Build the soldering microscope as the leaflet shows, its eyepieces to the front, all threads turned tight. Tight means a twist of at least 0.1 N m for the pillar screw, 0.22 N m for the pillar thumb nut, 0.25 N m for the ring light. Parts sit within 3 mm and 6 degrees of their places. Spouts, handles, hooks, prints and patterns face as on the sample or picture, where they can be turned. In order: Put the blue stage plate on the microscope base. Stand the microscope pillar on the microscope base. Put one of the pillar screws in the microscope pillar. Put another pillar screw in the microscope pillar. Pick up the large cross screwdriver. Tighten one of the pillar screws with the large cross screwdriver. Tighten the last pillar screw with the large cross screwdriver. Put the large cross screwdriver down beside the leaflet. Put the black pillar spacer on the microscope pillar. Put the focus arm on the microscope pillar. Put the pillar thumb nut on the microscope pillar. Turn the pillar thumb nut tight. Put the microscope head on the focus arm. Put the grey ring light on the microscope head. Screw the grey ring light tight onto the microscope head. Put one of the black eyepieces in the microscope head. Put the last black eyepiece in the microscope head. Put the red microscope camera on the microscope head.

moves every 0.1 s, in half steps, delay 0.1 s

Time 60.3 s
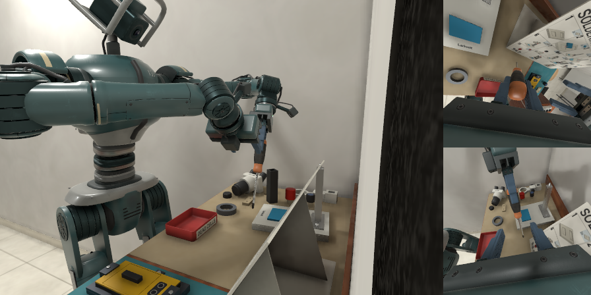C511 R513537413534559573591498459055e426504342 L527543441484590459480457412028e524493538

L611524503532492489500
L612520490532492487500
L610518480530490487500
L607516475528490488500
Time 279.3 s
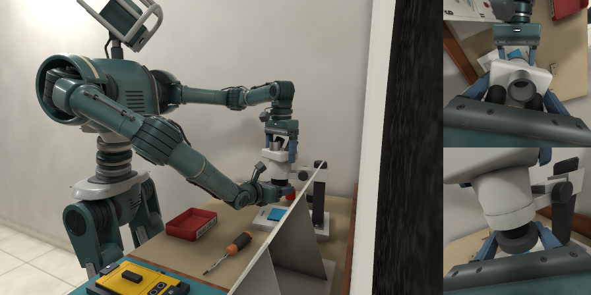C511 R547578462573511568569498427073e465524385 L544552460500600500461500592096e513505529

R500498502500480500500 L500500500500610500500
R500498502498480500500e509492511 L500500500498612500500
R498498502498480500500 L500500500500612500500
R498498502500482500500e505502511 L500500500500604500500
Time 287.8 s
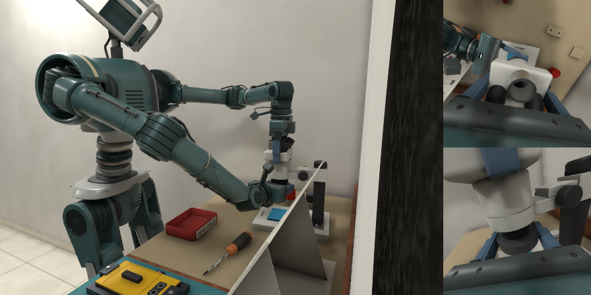C511 R546577462558510581582498442070e466523387 L544553460501600499550500587096e513504529

R502504500498492500500 L500500502500566500500
hold
hold
hold
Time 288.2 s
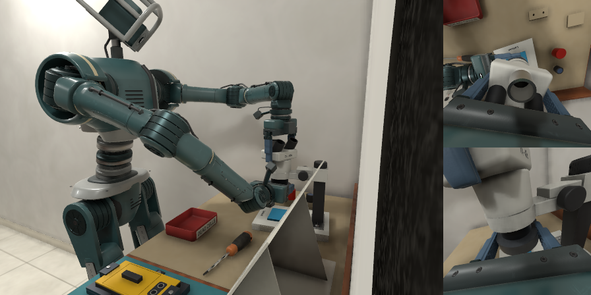C511 R546577462553511584584498446070e467521389 L544553460501600499579500561096e513502529

R502504500500500500514
hold
hold
hold
R498500500500504500500 L500498500500476502500
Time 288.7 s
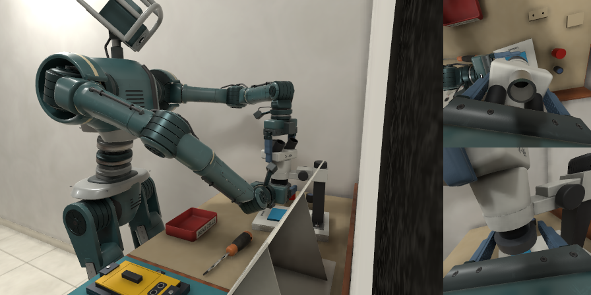C511 R547577462553511584584498446084e467522390 L544553460500600500579500561096e513502529

R500500500500510500500 L500498500500434502500
R500498500500512500500 L500498500500402500500
R500498500500512500500 L500498500500392500500
R502500498500514500500 L500498500500392502500e500500500
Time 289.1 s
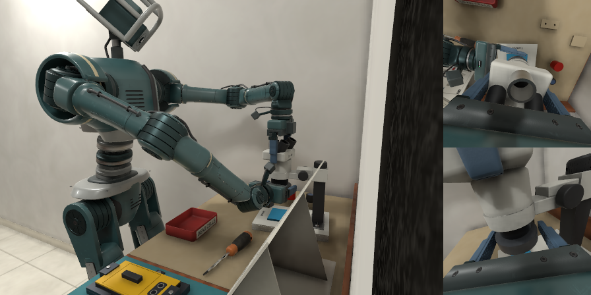C511 R546577462558511581581498442084e466523388 L545553460500600500548500588096e513503529

R502500498500514500500 L500498500500390500500
R500500498500512500500 L500498502500392500500
R500498500500512500500 L500498500500390500500
R500500498500514500500 L500498500500390500500
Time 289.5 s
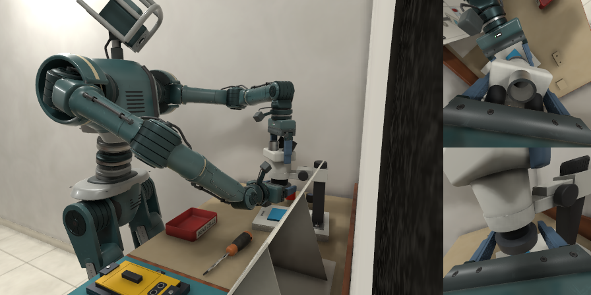C511 R547577462566511575575498434084e463526385 L545553460500600500470500595096e513504529

R500498498500514500500 L500498500500390500500e500500500
R500500498500514500500 L500498500500390500500
R502500498500514500500 L500498500500390500500
R500500500500512498500 L500498500500392500500
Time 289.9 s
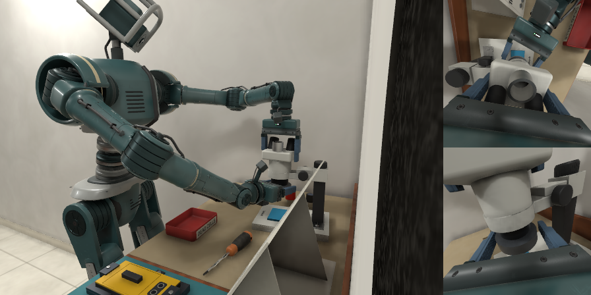C511 R547577462573511567568498427084e459532382 L544553460500600500411500545096e513505529

R500498498500512498500 L500498500500392500500
R500498498502514500500e471540504 L500498500500390500500e500502502
R502500498502514500500 L500498500500390500500
R500500500500512500500 L500498500500392500500
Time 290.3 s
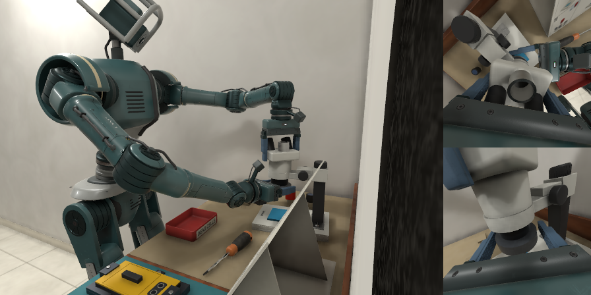C511 R547577461579511560560498420084e453540383 L544553460500600500406500467096e513507528

R500498500500512498500e483526510 L500498500500392500500
R500498498500514498500 L500498500500392500500
R500500498500514500500 L502498502500392500500
R502500498500514500500 L500498500500392500500e500502500
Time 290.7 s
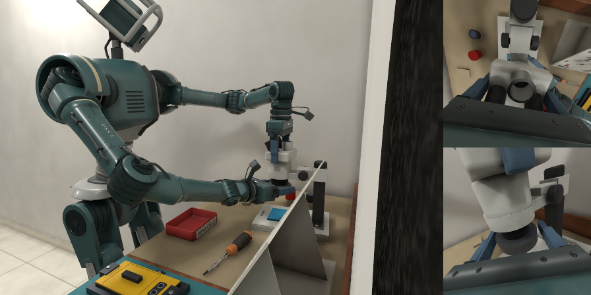C511 R547577461585510552552498415084e450545385 L544553460500600500458500409096e512508528

R500500500500512500500 L500498500500392500500
R500500500500512500500 L500498500500390500500
R500500498500514500500 L500498500500390500500
R500500498500514500500 L500498500500390500500
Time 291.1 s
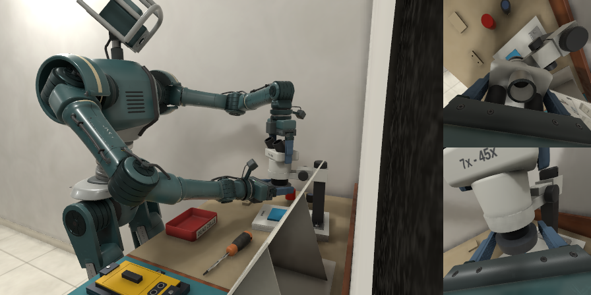C511 R548577461589510544544498410084e450546386 L544553460500600500536500407096e512510528

R500500500500514500500 L500498502500392500500e498506502
R500500500500514500500 L500498500500392500500
R500500500500514500500 L500498500500390500500
R500500498500510500500 L500498500500416500500
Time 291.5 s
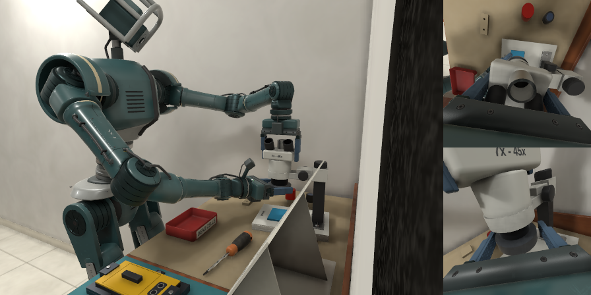C511 R548577460594510534534498406084e450547388 L544553460500600500592500461096e512512527

L500498500500456500500
L500498500
hold
R500500500500500500497
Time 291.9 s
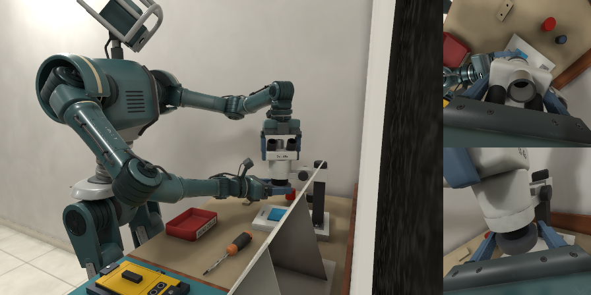C511 R548577460595510530530498405084e450548389 L544553460500600500600500499096e511514527

hold
R500500500500500500497
hold
R500498500500500500497
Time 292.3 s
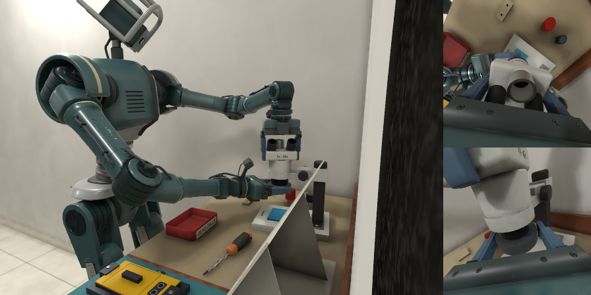C511 R548577460595510530530498405078e450548389 L544553460500600500600500499096e511514527

hold
R500500500500500500497
hold
R500500500500500500497
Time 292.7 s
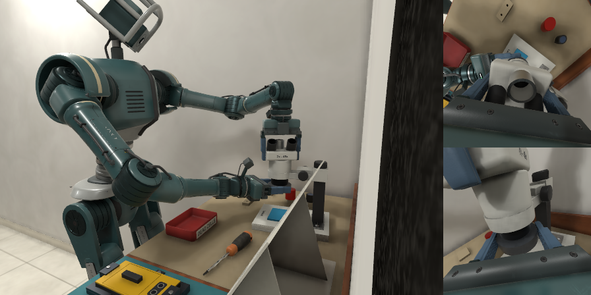C511 R548577460595510530530498405073e450548389 L544553460500600500600500499096e511513527

hold
R500500498500500500497
hold
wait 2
R500500498500498500500 L500498500500524500500
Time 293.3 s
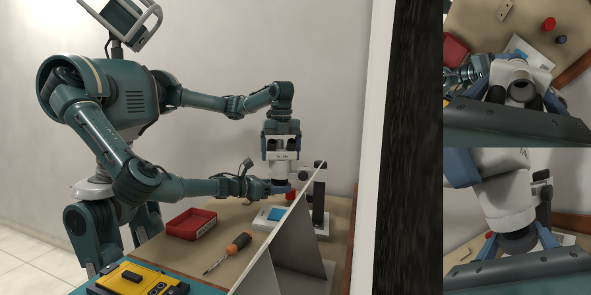C511 R548577461595510530530498405070e450548389 L544553460500600500600500499096e511514527

R500500498500492500500 L500498500500566500500e503486505
R500500500500488498500 L500498502500598500500
R502500500500488500500 L500498502500608500500
R500500500500488500500 L500498500500610500500
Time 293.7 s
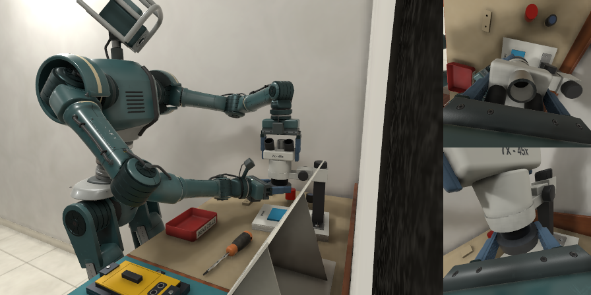C511 R548577461593510536536498407070e450547388 L544553460500600499587499450096e512512527

R500500498500488500500 L500498500500610500500
R500500500500486500500 L500498500500610500500e502488502
R500500500500486500500 L500498500500610500500
R500498500500486500500 L500498500500610500500
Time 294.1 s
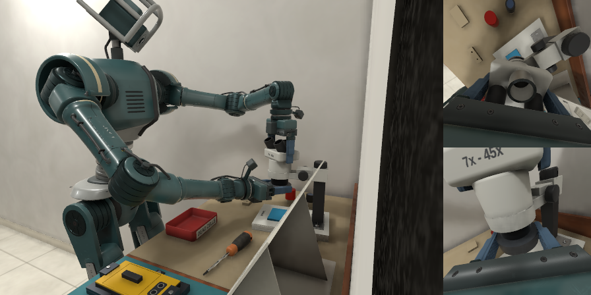C511 R547577461589510545545498411070e450546386 L544553460500600499524499403096e512510528

R500500500500488500500 L500498500500608500500e502488502
R500498500500488500500 L500498500500608500500
R500498498500488500500 L500498500500608500500
R500500498500486500500 L500498500500610500500
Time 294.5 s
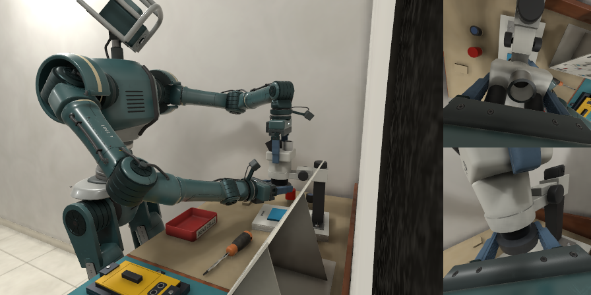C511 R547577461584511553554498416070e449546385 L544553460500600499447499415096e512508528

R500500498500488500500 L500498500500610500500e502488500
R500500500500488500500 L500498500500610500500
R502500500500488500500 L500498500500608500500
R500500500498488500500 L500498500500608500500
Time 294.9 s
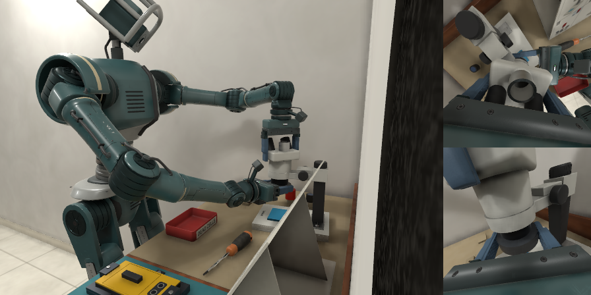C511 R547577462578510561562498421070e452542383 L544553460500600499402500479096e513506529

R500500500498486500500 L500498500500610500500
R500502500498486500500 L500498500500610500500e502486500
R500502500500486500500 L500498500500610500500
R500502500500488500500 L500498500500608500500
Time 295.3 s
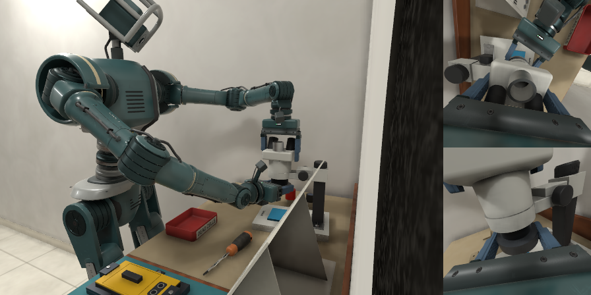C511 R547577462572510569569498428070e457534382 L544553460500600499417501556096e513505529

R500502500498488500500 L500498500500610500500
R500502500498488500500 L500498500500608500500
R500502500498486500500 L500498500500608500500
R500502500498486500500 L500498500500608500500e502490498
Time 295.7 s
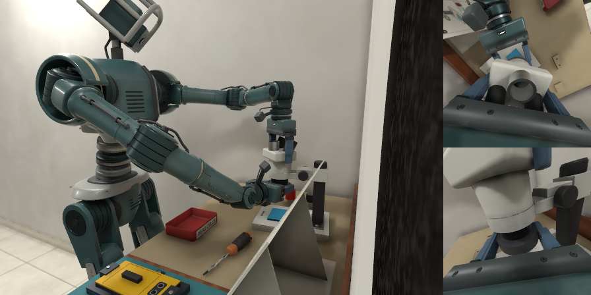C511 R547577462565510576576498435070e462528384 L544553460501600499482501598096e513504529

R500502502498488500500 L500498502500610500500
R500502502498488500500 L500498502500610502500
R500502500498486500500 L500498500500610502500
R500502500498490500500 L500498500500586500500
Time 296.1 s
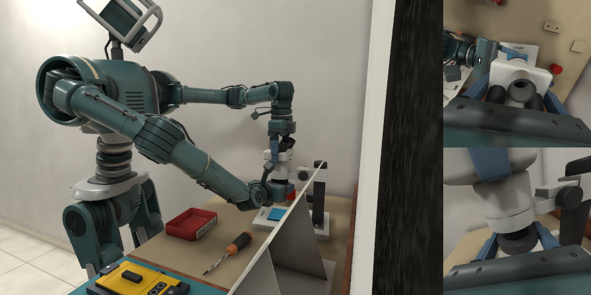C511 R546577462557511582582499443070e465524386 L545553460500600499559500581096e513503529

R500502500498496500500 L500500500500542500500
hold
hold
R502504500500500500514
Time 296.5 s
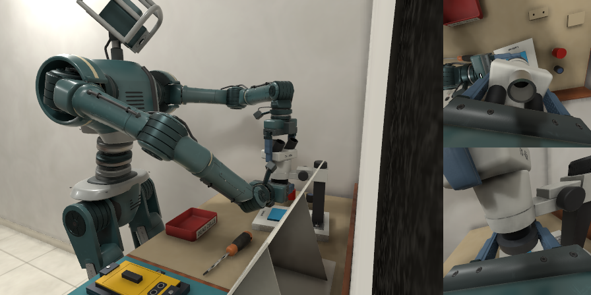C511 R546577462554511584584498446070e467523388 L544553460501600499579500561096e513503529

hold
hold
hold
L500498502500492502500
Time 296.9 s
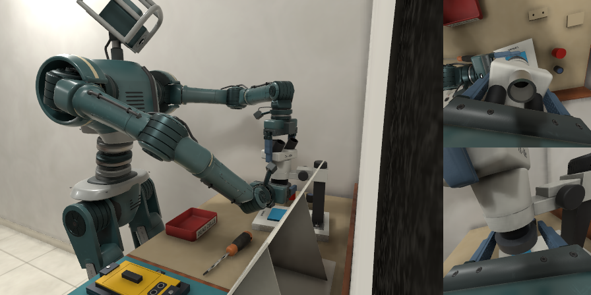C511 R546577462554511584584498446084e467523388 L544553460500600500579500561096e513503529

R500498500500506500500 L500498502500454502500e500494502
R500498498500510500500 L500498500500414500500
R500500500500514500500 L500498500500394500500
R502500500500514500500 L500498500500388500500
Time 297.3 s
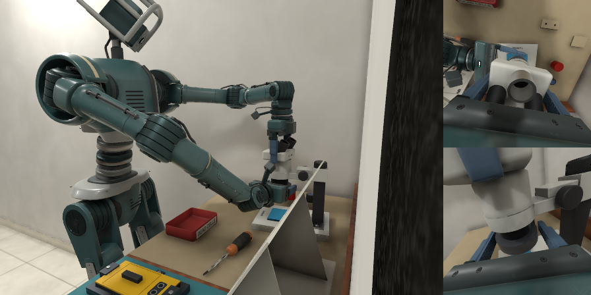C511 R546577462558511581581498442084e466523387 L545553460500600500547500588096e513503529

R502500498500512500500 L500498500500390502500e500502498
R500498498500512500500 L500498500500390502500
R500500498500514500500 L500498502500390500500
R500500498500514500500 L500498502500390500500
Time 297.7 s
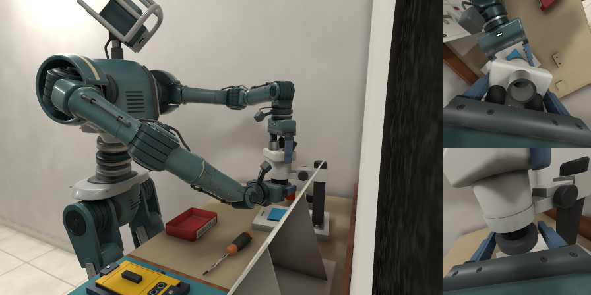C511 R547577462566511575575498434084e462527384 L545553460500600500468500595096e513504529

R500500500500514500500 L500498500500388500500e500498500
R500498498500514500500 L500498500500388500500
R502498500500512500500 L500498500500390500500
R502500498500512498500e469544502 L500498500500388500500
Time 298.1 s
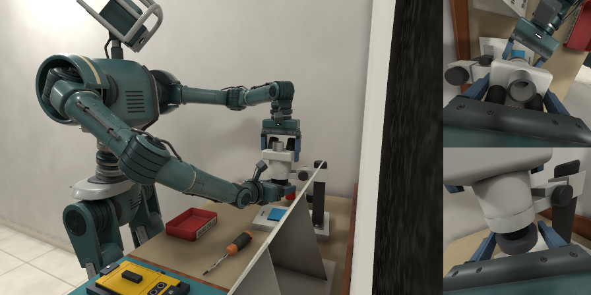C511 R547577462573511567568498427084e458534382 L544553460500600500409500541096e513505529

R500500498500514498500 L500498500500388500500
R500500498500514500500 L500498500500390500500
R502498498500514500500 L500498500500390500500e500502498
R500498498500512500500 L500498500500390500500
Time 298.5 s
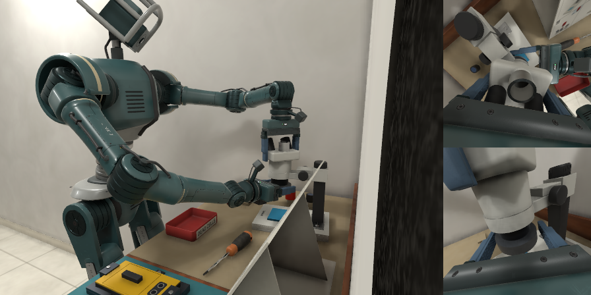C511 R547577461579511560560498420084e450544383 L544553460500600500408500462096e513507528

R500500498500512498500e474534517 L500498500500388500500
R500498498500514498500 L500498500500390500500
R500498500500514498500e493510509 L502498502500390500500
R500500498500512500500 L500498500500390500500
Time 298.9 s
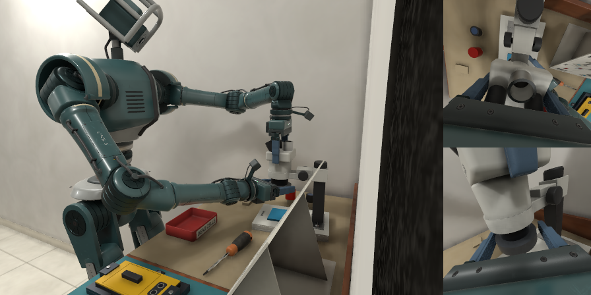C511 R547577461585510552552498415084e445551387 L544553460500600500464500407096e512508528

R500500498500512500500 L500498500500388500500
R502500498500514500500 L500498500500390500500e500502498
R502500500500514500500 L500498500500390500500
R500500500500514500500 L500498502500388500500
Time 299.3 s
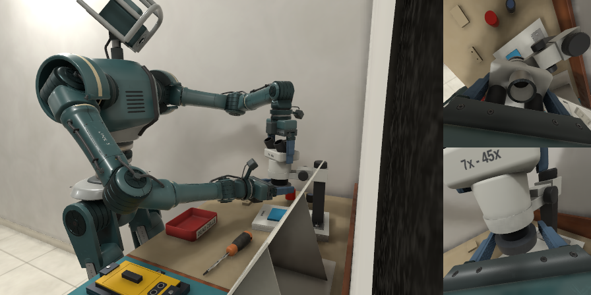C511 R548577461590510543543498410084e445551388 L544553460500600500544500410096e512510528

R500500500500514500500 L500498500500390500500
R500500498500514500500 L500498500500388500500
R500500498500512500500 L500498500500390500500e498506498
R500502500500512500500 L500498500500398500500
